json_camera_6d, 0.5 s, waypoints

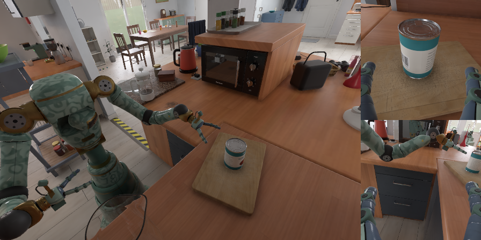R -309 181 518, 63 -47 62, 75 17 -63, 83, tips 0 -50 96, 0 49 97. L 130 58 671, 75 56 -35, -65 51 -56, 83, tips 0 50 97, 0 -49 97. Camera 600, -10 -79 -61
{"right": {"position": [-0.309, 0.181, 0.518], "rotation": [-0.186, -0.868, -0.461, 0.754, 0.175, -0.634], "gripper": 0.083, "thumb": [0.000, -0.050, 0.096], "index": [0.000, 0.049, 0.097]}, "left": {"position": [0.130, 0.058, 0.671], "rotation": [0.133, -0.649, -0.749, -0.651, 0.513, -0.560], "gripper": 0.083, "thumb": [0.000, 0.050, 0.097], "index": [0.000, -0.049, 0.097]}}

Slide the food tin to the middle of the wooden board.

{"done": true}
